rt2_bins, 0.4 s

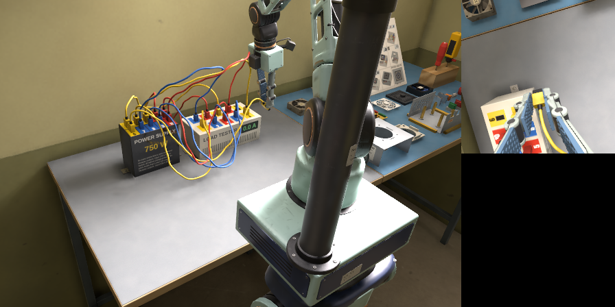R 505 -241 160, 2 -15 -99, -100 0 -1, 20. Base. Camera -370 523 717, 67 -49 -55, -56 -82 4

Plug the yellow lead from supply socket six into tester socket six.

0 165 129 138 185 128 129 255 128 128 128
